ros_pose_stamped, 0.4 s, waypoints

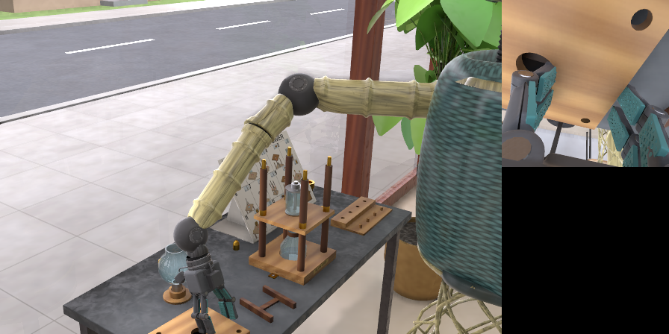R 573 334 42, -38 6 -92, -17 -99 0, 70. Base. Camera -118 1305 919, 49 -79 -36, -85 -53 1
pose: {position: {x: 0.5735, y: 0.3343, z: 0.0417}, orientation: {x: -0.977, y: 0.083, z: 0.198, w: 0.014}}
gripper: {position: 0.0696}
base: {forward: 0.0000, left: 0.0000, turn_left: 0.000}

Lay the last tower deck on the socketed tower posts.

pose: {position: {x: 0.5713, y: 0.2539, z: 0.1555}, orientation: {x: -0.976, y: 0.078, z: 0.201, w: 0.012}}
gripper: {position: 0.0598}
base: {forward: -0.0001, left: 0.0000, turn_left: 0.000}
